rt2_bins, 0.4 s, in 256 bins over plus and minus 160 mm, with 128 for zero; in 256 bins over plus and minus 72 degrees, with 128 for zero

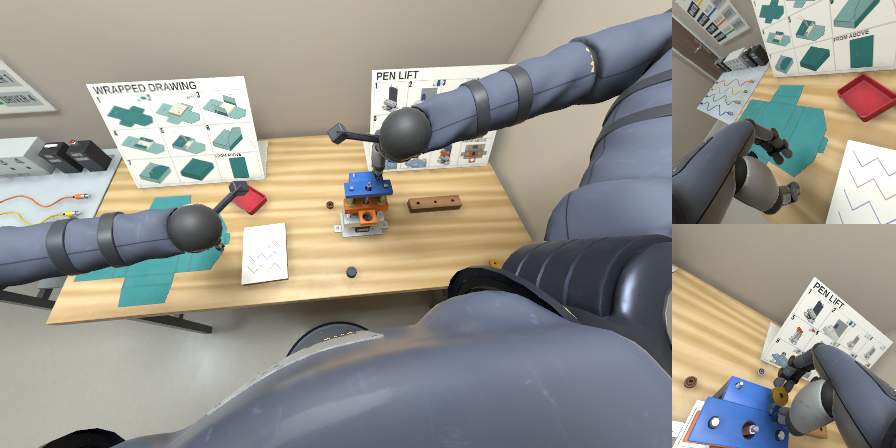R 444 -261 211, 3 -1 -100, 87 -48 3, 19, tips 15 28 124, 23 61 125, 7 62 125, -10 40 64, -21 39 58. L 440 160 132, 0 0 -100, -80 -60 0, 30, tips 15 -24 124, 24 -70 125, 6 -69 125, -10 -40 67, -21 -39 60. Base. Head -21 61. Camera 111 -24 644, 46 -18 -87, -36 -93 0

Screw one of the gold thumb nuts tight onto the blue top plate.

0 129 127 128 128 128 73 247 128 131 126 128 124 127 128 126 127 128 128 125 128 128 126 128 128 128 128 128 128 174 128 128 128 128 128 128 128 128 128 128 128 128 128 128 128 128 128 128 128 128
